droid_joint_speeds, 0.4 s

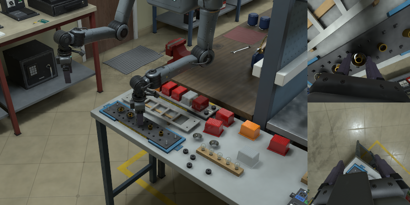R joints 20 1 -2 87 5 -107 35, 540 -246 208, 0 0 -100, -63 -78 0, 94. L joints -2 1 -18 86 -1 -85 -21, 399 126 38, 0 0 -100, 64 77 0, 44. Torso joints 668. Base. Camera 1418 1213 1154, -59 -58 -56, -69 72 -1

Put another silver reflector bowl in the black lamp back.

[0.00, 0.00, 0.00, 0.00, 0.00, 0.00, 0.00, 0.00, 0.00, 0.00, 0.00, 0.00, 0.00, 0.00, 0.00, 0.38, 0.000, 0.000, 0.000, 0.000]
